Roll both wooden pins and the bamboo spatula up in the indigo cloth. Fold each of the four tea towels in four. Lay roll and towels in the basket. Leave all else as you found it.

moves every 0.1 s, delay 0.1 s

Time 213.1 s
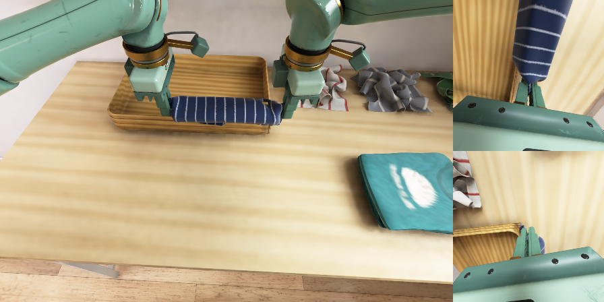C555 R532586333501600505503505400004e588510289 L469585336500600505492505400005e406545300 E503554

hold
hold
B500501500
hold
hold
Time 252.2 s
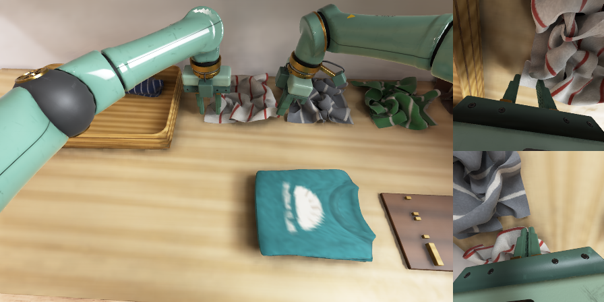C555 R537608357483598501490499401002e582534296 L491609360501600500600499493033e441553306 E503554

L501507500
L501506500
hold
hold
L500501499
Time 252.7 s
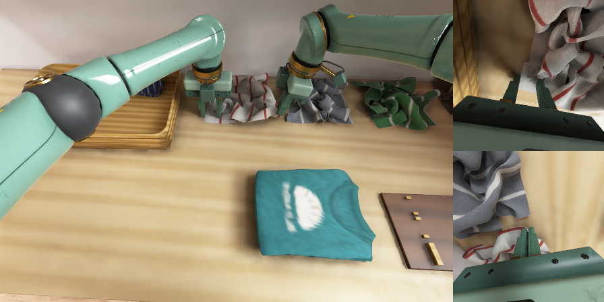C555 R537608357483598501490499401002e582534296 L491612360501600500600499493033e443555305 E503554

hold
hold
L500502499
hold
L500503499
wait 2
L500503499500500501496
hold
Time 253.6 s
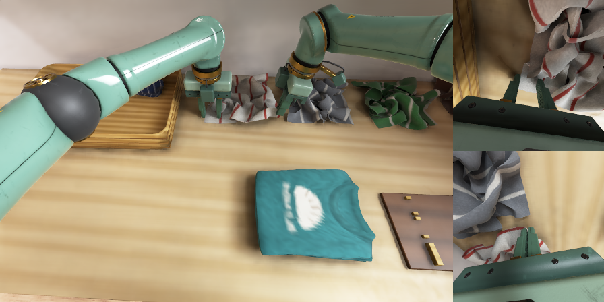C555 R537608357483598501490499401002e582535296 L491613360501600501600499493032e442555305 E503554

hold
R500499500
L499503499499499500496
hold
L498503499499500501495
hold
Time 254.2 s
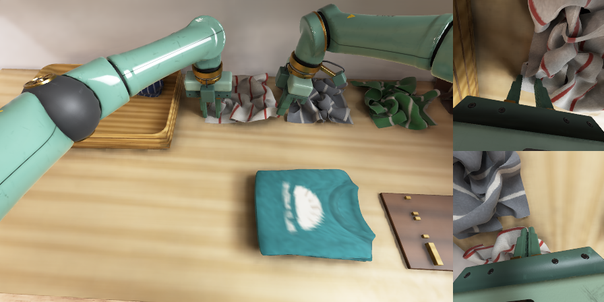C555 R537608357483598501490499401002e582534296 L492612360501600501600499493025e442555305 E503554

L498504499500500501495
hold
L497503499499500501496
hold
L498504500500500500494
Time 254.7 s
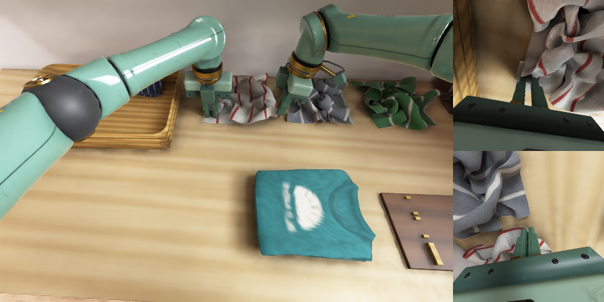C555 R537608357483598501490499401002e582534296 L491612360501600501600500493012e442555305 E503554

L498503500500500500494
L497503499499499501495
hold
hold
hold
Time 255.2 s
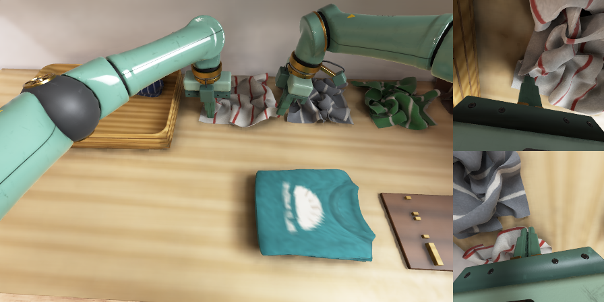C555 R537608357483598501490499401002e582534296 L491613360500600501600500493000e442555305 E503554

hold
hold
L498504499
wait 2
L498496498
L496494495499500501518
L494495495
L494497495500500500521
L495499496
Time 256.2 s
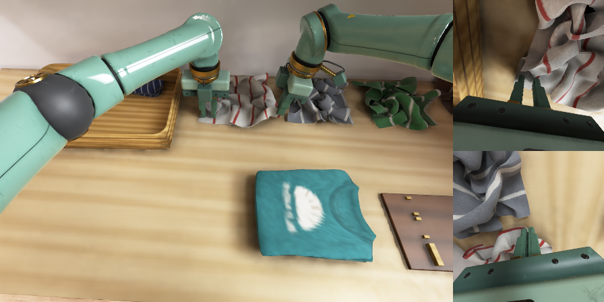C555 R537608357483598501490499401002e582534296 L489611359500600500600500493018e440554305 E503554

L495500497
L497502498
L498504499
hold
hold
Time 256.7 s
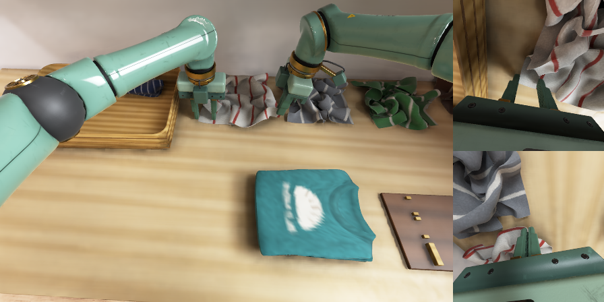C555 R537608357483598501490499401002e582534296 L487612358500600500600500493036e436555305 E503554

L500500499
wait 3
L500500500
L500502500
L500503499
L500503499
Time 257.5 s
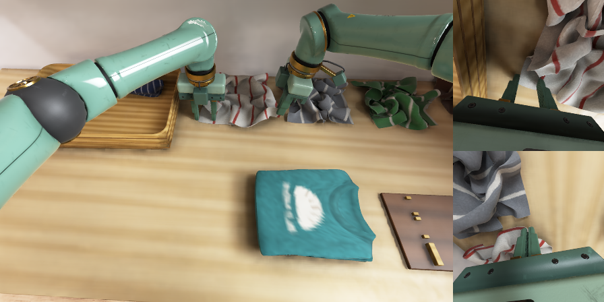C555 R537608357483598501490499401002e582534296 L487613358500600500600500493036e437556305 E503554

L500504499
hold
L500504499500500501496
L499503499
hold
hold
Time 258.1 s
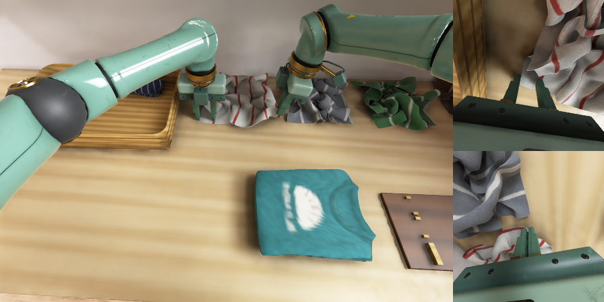C555 R537608357483598501490499401002e582534296 L487613358500600500600500493032e437556305 E503554

L499503499500500500496
hold
L499503500499501501497
hold
L499504500500500500497
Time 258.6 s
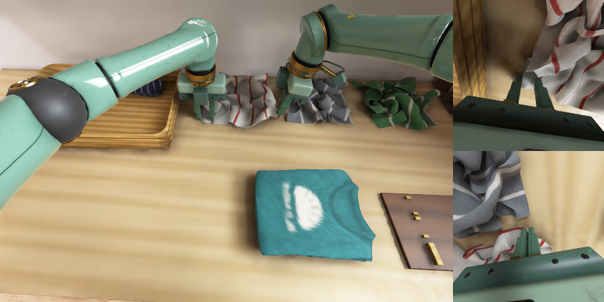C555 R537608357483598501490499401002e582534296 L487613358500600500600500493026e437556305 E503554

hold
L498503499500500501496
hold
L499503500
hold
L499503500500500500496
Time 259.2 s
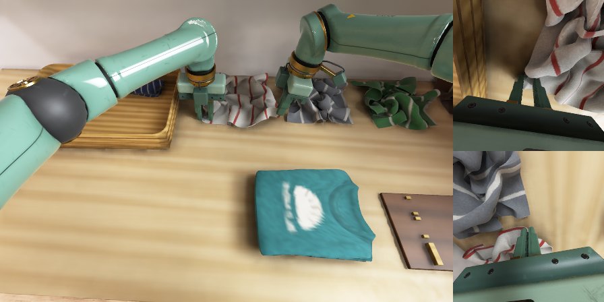C555 R537608357483598501490499401002e582534296 L487613358500600500600500493020e437556305 E503554

hold
hold
L499504500
L499504500500500501495
hold
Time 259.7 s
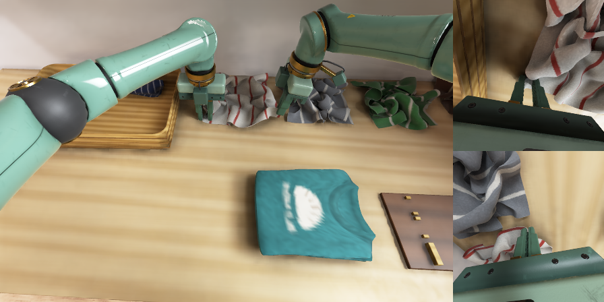C555 R537608357483598501490499401002e582534296 L487613358500600500600500493012e437556305 E503554

L499503500
hold
L499503500500500500494
L498503500500500500494
hold
L499504499
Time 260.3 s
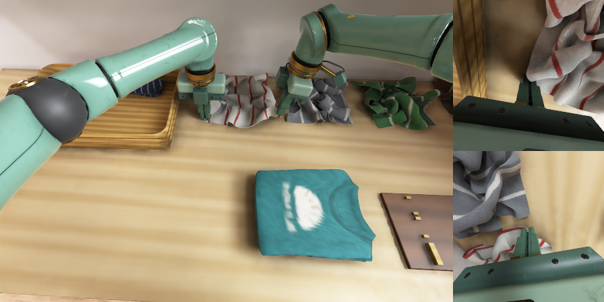C555 R537608357483598501490499401002e582534296 L487613358500600500600500493003e437556305 E503554

hold
hold
L499503499
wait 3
L499504500
hold
L499503499
hold
hold
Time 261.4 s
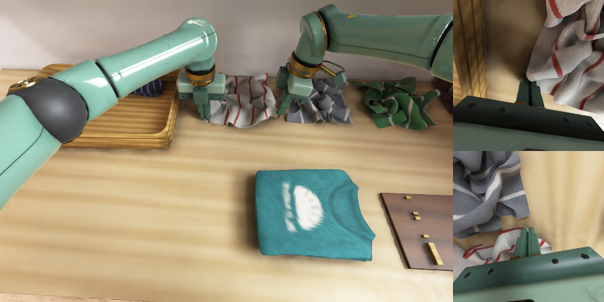C555 R537608357483598501490499401002e582534296 L487613358500600500600500493003e437556305 E503554

L499504499
hold
hold
L499503499
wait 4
L499504499
hold
hold
L499503499
hold
hold
hold
L499504499
hold
hold
L499503499
hold
hold
L499504499
hold
hold
L499503499
hold
hold
hold
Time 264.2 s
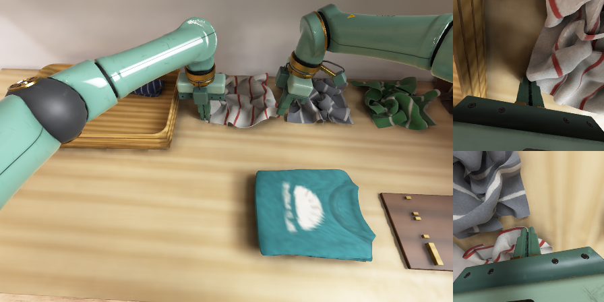C555 R537608357483598501490499401002e582534296 L487613358500600500600500493003e437556305 E503554

L499504499
hold
hold
L499503499
hold
hold
L499504499
hold
hold
L499503500
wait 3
L499504499
hold
hold
R501498499501500498500 L496497500501500499500
R503496497502500497500 L493490500502500497500
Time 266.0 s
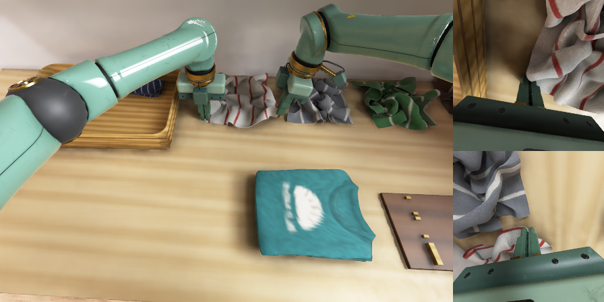C555 R537608357483598501490499401002e582534296 L487613358500600500600500493003e437556305 E503554

R503493495502500496500 L492484499502500496500
R503490494502501496500 L493481498502500496500
R503489494502501496500 L494480497502500496500
R503488493502500496500 L493480497502500496500
R503484492503500498500 L493478496503500497500
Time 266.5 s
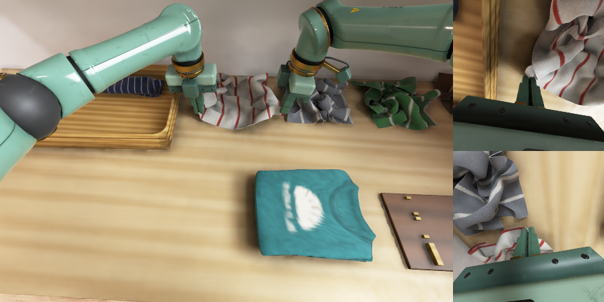C555 R538604355489599505489504401002e584529295 L483605358507600504600494493003e427554305 E503554

R502482491503500501500 L493476495504500497500
R501479490503500503500 L493474493504499497500
R501475490504500503500 L493474491503500497500
R501471488504500503500 L493471489503500497500
R501469486504500503500 L493470487503500497500
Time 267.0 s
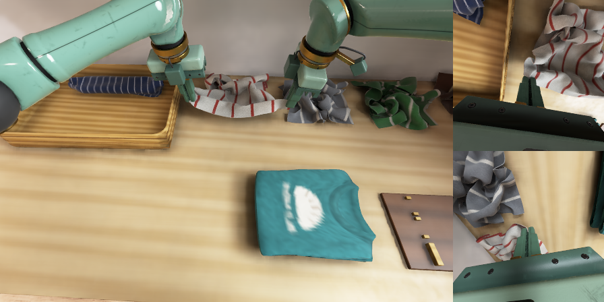C555 R539593350488599512489511401002e592522290 L479592354513599510599488492003e416549303 E503554

R501466486504500503500 L493468485504500497500
R501466487503500502500 L493470485503500497500
R500479491 L496481491
L499494497500500500500
R500500500500500500500 L500500500
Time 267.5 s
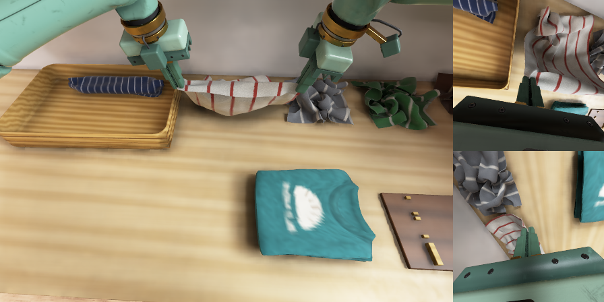C555 R540577344485597518489517402002e600514284 L476577348518597516598483492003e406542301 E503554

hold
hold
R500486491502500500500 L498487491501500500500
R499474483503500500500 L497474483502500499500
R499468478503500500500 L496467479503500499500
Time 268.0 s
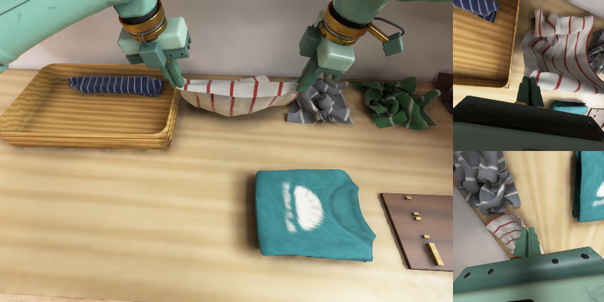C555 R539575342484597519489517402002e601512282 L475575346518597516598483492003e405540300 E503554

R500497495500500500500 L499498496500500500500
R501497494 L503500506
hold
hold
hold
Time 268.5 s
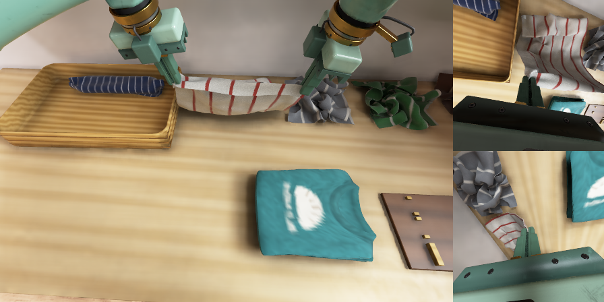C555 R540575339485597518488516402002e602512281 L475572344518597517598483492003e404538300 E503554

R500500499500500500500
R500503499
R500507499
R501509500
R501505500
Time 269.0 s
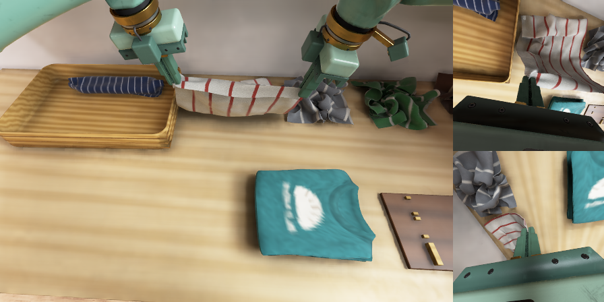C555 R540577339485597518489516402002e602513282 L475572344518597517598483492003e404538300 E503554

hold
R500499499
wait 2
E499488
E498462
E496429
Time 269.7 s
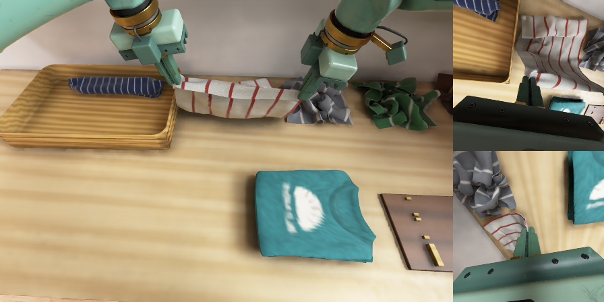C554 R540578339485597518489516402002e602514282 L475572344518597517598483492003e404539299 E503554

E494398
E492380
E492378
E493393
E495423
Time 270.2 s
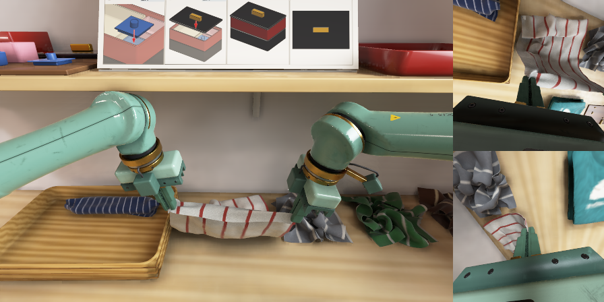C525 R536590336484597517492516402002e600526281 L471584339518597518598483495003e401551292 E501524

hold
hold
hold
hold
hold
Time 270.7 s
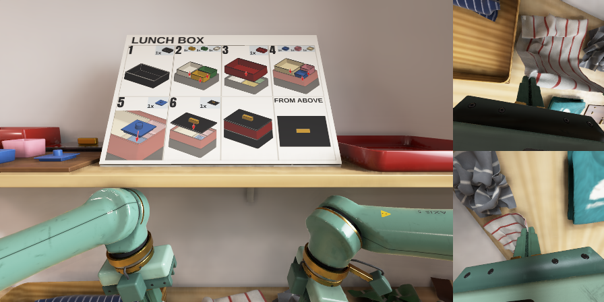C509 R533597337484597517494516401002e599533283 L469591339517597518598483497003e400558290 E500509

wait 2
E500506
E500528
E500561
E500594
E500617
E500623
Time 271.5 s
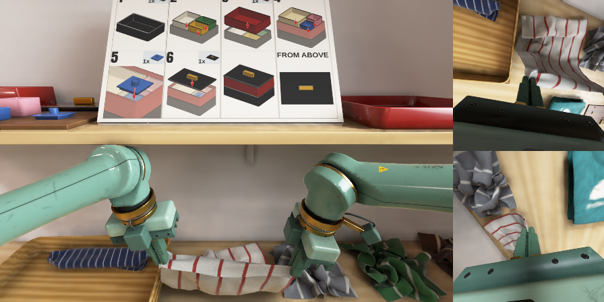C521 R534591336484597517494516401002e599527283 L469586338517597518598483497003e400552290 E500521

E500613
E500587
E500552
hold
hold
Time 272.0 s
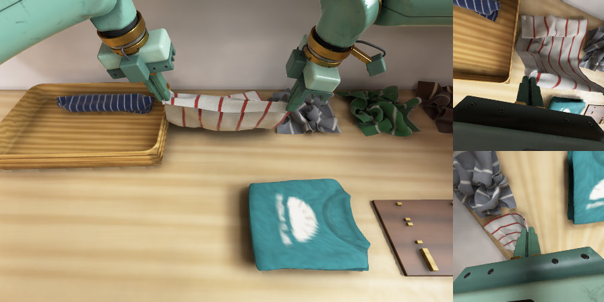C553 R534578340484597517494516401002e600514287 L469572343518597518598483497003e400539294 E500553

hold
hold
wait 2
R500502494502500500500 L500508493502500500500
R500504489503500500500 L500517487503500500500
R499502485503500501500 L499516483503499500500
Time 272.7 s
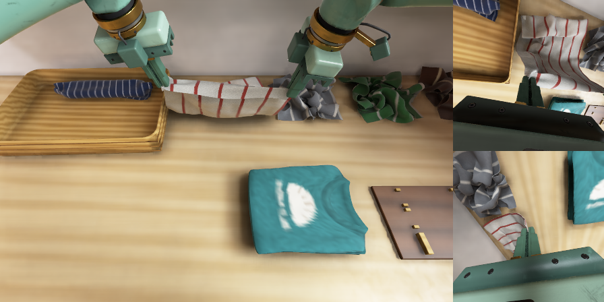C555 R534578340484597518494517402002e600513287 L469573342518597519598483496003e399539294 E500554

R499501484503501501500 L499509482
R499500482503501500500 L500504481502500500500
R500498480504500500500 L500500479503500500500
R500492477505500500500 L499493476504500500500
R499484474506500500500 L498484474506500500500
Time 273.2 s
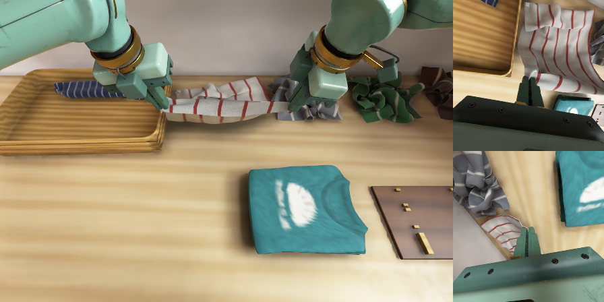C555 R534579331484596524493524403002e605513283 L469578332518595524598483496003e394542290 E500554

R499476474506500500500 L497476474507499500500
R500472476506501500500 L497471476506499500500
R501471481505501500500 L498470481504500501500
R501470486503500500500 L499469486503500501500
R501469489502500500500 L500468489502500500500
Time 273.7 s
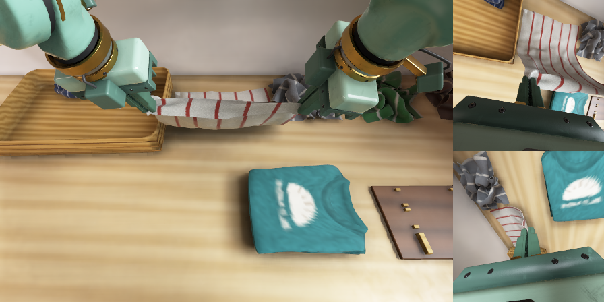C555 R533566318483592536492535407002e611507275 L467566319518592535598483495003e388533286 E500554

R501467490503501500500 L499467491502499500500
R501467491503501499500e500482487 L499466492503499500500e502479497
R500467492502500499500 L499465493503500500500
R500467493502500500500 L499466493502500501500
R501468494 L500467494502500501500
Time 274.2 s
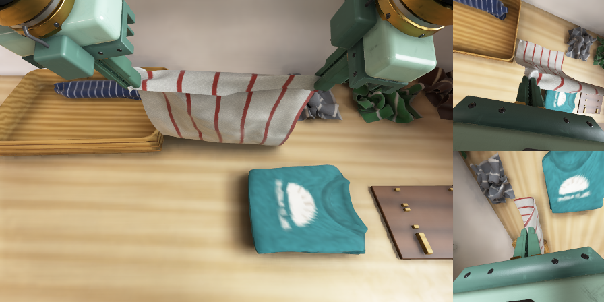C555 R533548313484590541491540409002e611498269 L467548314518590540598483495003e388521284 E500554

R501467494501500500500 L500467494
R500467494502500499500 L499467494501500500500
R500468495 L499466495502499500500
R500470496501501500500e497493496 L500468496e505482496
R501481497e498498500 L500480497
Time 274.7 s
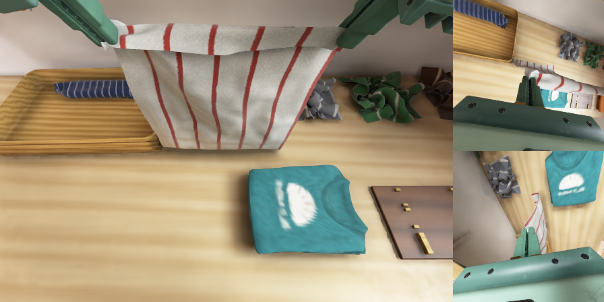C555 R533531310484589543492542410002e610492263 L467531311518588543598483495003e390508281 E500554

R501494500
hold
R500499500
hold
hold
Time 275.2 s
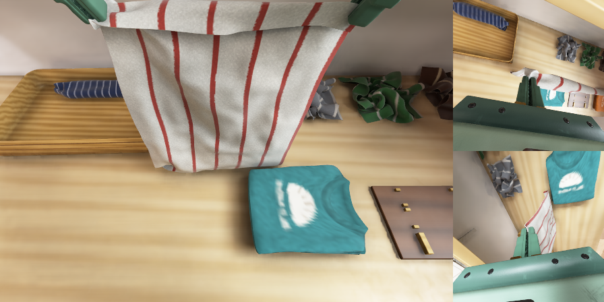C555 R533526309484588544491543410002e610491263 L467526310518588543598483495003e391506280 E500554

hold
hold
hold
hold
hold
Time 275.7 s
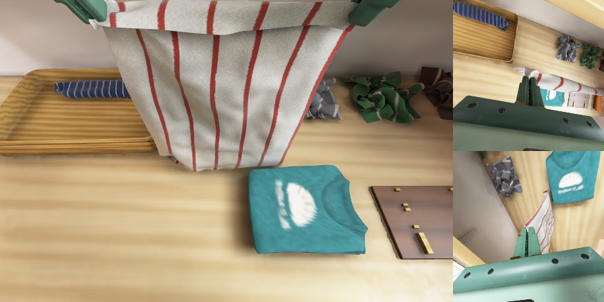C555 R533526309484588544491543410002e610491263 L467526310518588544598483495003e390506280 E500554

hold
hold
hold
hold
hold
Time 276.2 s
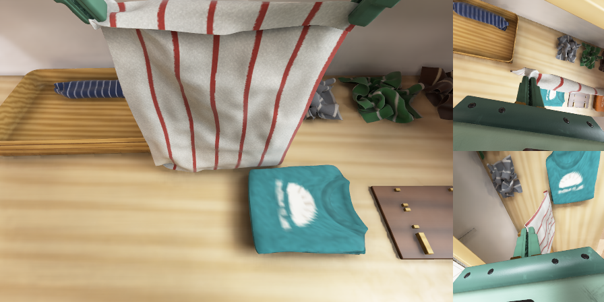C555 R533526309484588544491543410002e610491263 L467526310518588544598483495003e390506280 E500554

hold
hold
hold
hold
hold
